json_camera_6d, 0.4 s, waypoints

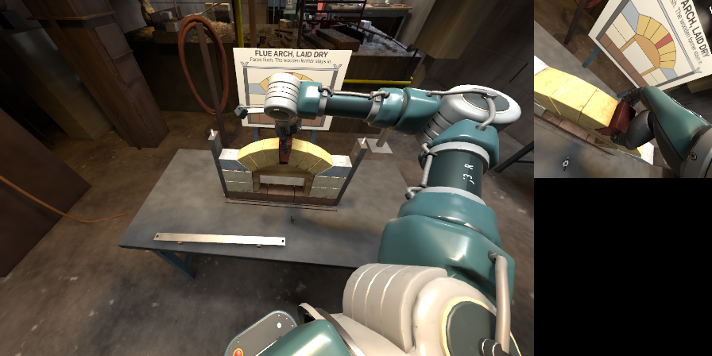R 62 -114 584, 18 66 73, 9 -75 66, 51, tips 15 15 125, 24 81 125, 7 81 125, -10 43 56, -22 41 51. Base. Camera 681, 0 -66 -75
{"arm": {"position": [0.062, -0.114, 0.584], "rotation": [-0.979, 0.052, 0.199, 0.094, -0.747, 0.658], "gripper": 0.051, "thumb": [0.015, 0.015, 0.125], "index": [0.024, 0.081, 0.125], "middle": [0.007, 0.081, 0.125], "ring": [-0.010, 0.043, 0.056], "little": [-0.022, 0.041, 0.051]}, "base": [0.000, 0.000, 0.000]}

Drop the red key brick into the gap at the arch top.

{"arm": {"position": [0.061, -0.103, 0.596], "rotation": [-0.979, 0.051, 0.198, 0.093, -0.748, 0.657], "gripper": 0.036, "thumb": [0.019, 0.055, 0.112], "index": [0.022, 0.059, 0.121], "middle": [0.006, 0.060, 0.120], "ring": [-0.011, 0.043, 0.056], "little": [-0.021, 0.041, 0.051]}, "base": [0.000, 0.000, 0.000]}
